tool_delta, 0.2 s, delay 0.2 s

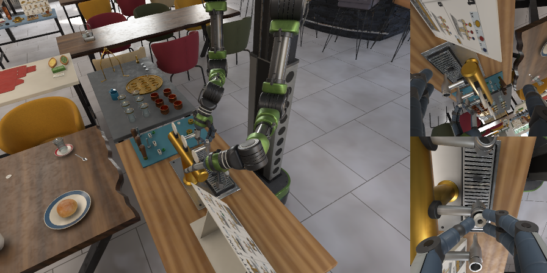R -60 792 887, 4 100 2, 79 -4 61, 11, tips 0 -14 146, 12 14 147, -12 13 147. L -52 710 614, -37 84 40, -93 -35 -11, 126, tips 0 75 146, 12 -74 147, -12 -74 147. Base. Camera 1003, -5 66 75, 100 8 0

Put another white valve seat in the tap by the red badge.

R500500502500500500489t500503499i500497499m500496499 L500500500t500500499i500500500m500499500 B500500500
